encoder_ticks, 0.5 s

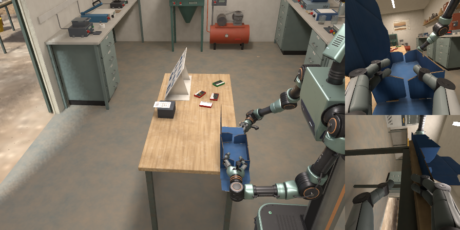R joints -1 33 41 128 -93 -131, 373 -340 744, 43 90 -7, 3 6 100, 36, tips 0 -27 145, 12 26 147, -12 26 146. L joints 8 4 77 94 -93 -15, 450 32 883, -3 -100 1, -99 3 -17, 48, tips 0 32 145, 12 -34 147, -12 -32 146. Torso joints 702. Base. Camera 624 1211 1955, 11 -82 -56, -99 -10 -4
2033,2420,2515,3502,993,558,36,0,-27,145,12,26,147,-12,26,146,2142,2093,2919,3119,994,1879,48,0,32,145,12,-34,147,-12,-32,146,702,0,0,2048

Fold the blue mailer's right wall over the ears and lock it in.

1925,2492,2720,3521,1116,649,37,0,-27,145,12,26,147,-12,26,147,2144,2094,2902,3115,994,1874,52,0,34,146,12,-34,147,-12,-34,147,701,0,0,2048
